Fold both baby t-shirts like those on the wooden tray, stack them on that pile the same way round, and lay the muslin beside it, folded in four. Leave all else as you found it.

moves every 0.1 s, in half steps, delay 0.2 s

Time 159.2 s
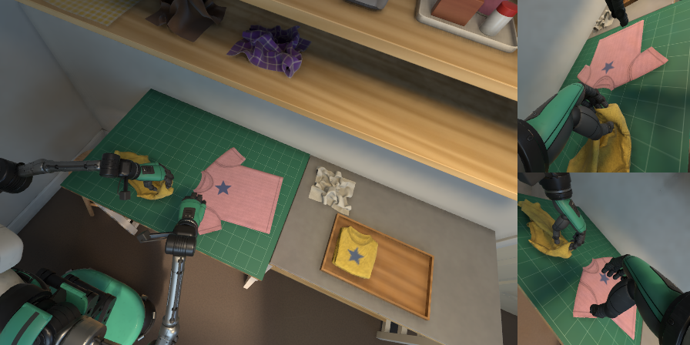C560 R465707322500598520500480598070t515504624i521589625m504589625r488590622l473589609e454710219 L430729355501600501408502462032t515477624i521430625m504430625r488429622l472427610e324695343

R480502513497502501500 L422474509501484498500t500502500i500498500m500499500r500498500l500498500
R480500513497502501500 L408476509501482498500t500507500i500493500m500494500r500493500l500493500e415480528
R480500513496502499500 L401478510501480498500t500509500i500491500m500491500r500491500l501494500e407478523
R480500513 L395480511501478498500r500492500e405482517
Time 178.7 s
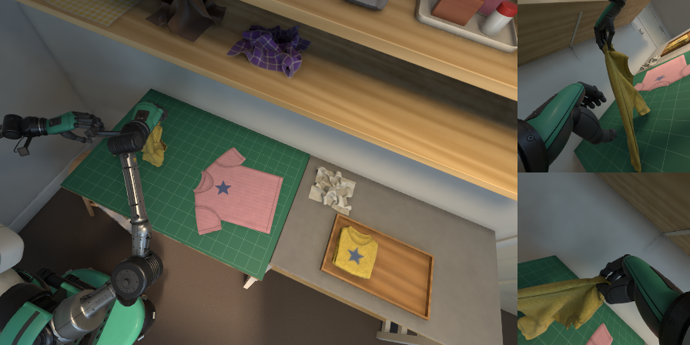C560 R431670389504588547505453588000t523548620i525564626m503556623r488555622l473557609e442681272 L371706393560578519426563476060t515491624i521416625m504416625r487415622l472413609e250710350

Rm501493497
hold
Rt499529483i501475490r500499500l500499500
Rm500495498
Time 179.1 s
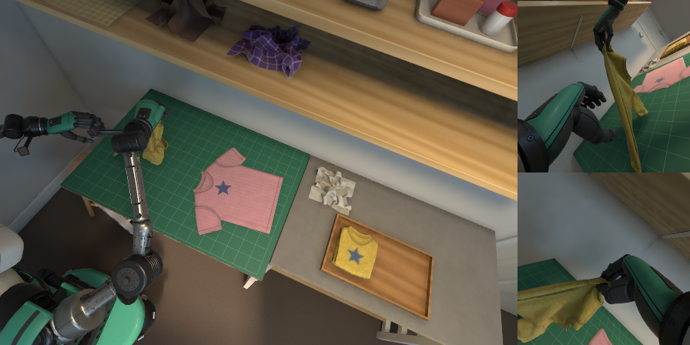C560 R431668389502587549504451587000t522547621i518563626m504554623r488555622l473556609e442681272 L371706393561577519427564477060t515491624i521416625m504416625r487415622l472413609e250711350

L504498493
Rr500499500
hold
Rt497529482i504476490
